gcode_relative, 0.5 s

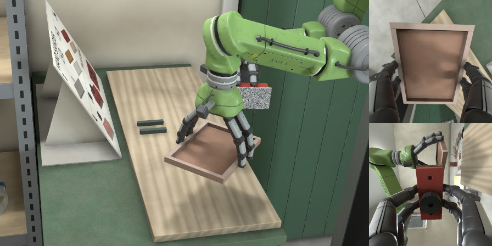R 376 39 199, 17 98 -1, -1 -1 -100, 39, tips 18 -27 145, 18 28 146, -18 28 146, -18 -27 145. L 490 199 165, 0 0 -100, 72 -69 0, 126, tips 18 73 146, 18 -71 147, -18 -71 146, -18 73 146. Base. Camera 849 1221 870, -23 -82 -52, -97 24 6

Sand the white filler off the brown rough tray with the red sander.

T1 G91 G1 X-20.5 Y48.1 Z-35.6 A0.7 B0.1 C0.1 S23.9
T2 G91 G1 X-0.4 Y0.0 Z0.1 A0.0 B0.2 C-49.7 S113.9
